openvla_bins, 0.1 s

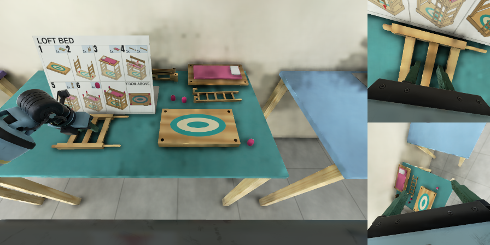R 366 -120 210, 12 16 98, 53 83 -20, 110. L -374 26 587, 0 33 95, 100 -1 1, 42. Base. Head 0 53. Camera 504, 0 -60 -80

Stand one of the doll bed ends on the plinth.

128 128 128 128 128 128 255 128 129 128 129 127 128 4 128 128 128 128 128
